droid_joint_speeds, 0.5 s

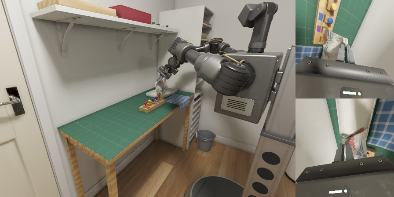R joints 113 30 -124 79 -40 3 36, 746 -255 990, 57 20 -79, -75 -25 -61, 8. L joints 109 -21 -114 52 -78 -5 91, 675 -49 992, 58 20 -79, 75 25 61, 5. Torso joints 663. Base. Camera -80 843 1263, 66 -67 -34, -72 -70 0

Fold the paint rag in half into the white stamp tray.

[0.00, 0.01, 0.00, 0.01, 0.00, -0.01, 0.00, 0.94, 0.00, 0.00, 0.00, 0.01, -0.01, 0.00, 0.01, 0.94, 0.000, 0.151, -0.006, -0.162]
